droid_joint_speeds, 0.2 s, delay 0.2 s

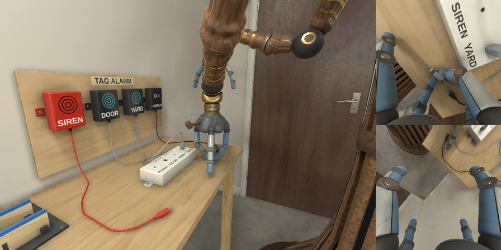R joints -62 23 43 97 -15 -112 -2, 585 43 291, 1 3 -100, 95 30 2, 195, tips 0 -110 179, 109 0 179, 0 109 179, -109 0 179. L joints -87 -41 41 99 28 -68 -95, 377 275 19, 0 0 -100, 75 66 0, 11, tips 0 15 179, 132 0 169, 0 -16 180, -132 0 168. Torso joints 731. Base. Camera -78 767 302, 75 -62 -23, -64 -77 -1

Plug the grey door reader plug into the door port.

[0.00, 0.00, 0.00, 0.01, 0.00, 0.00, 0.00, 0.00, 0.000, 0.000, 0.000, 0.000, 0.000, 0.000, 0.000, 0.000, 0.000, 0.000, 0.000, 0.000, 0.32, -0.17, 0.12, 0.60, 0.08, -0.48, 0.42, 1.00, 0.000, 0.000, 0.000, -0.012, 0.000, 0.007, 0.000, 0.000, 0.000, 0.000, 0.000, 0.000, 0.000, 0.000, 0.000, 0.00]
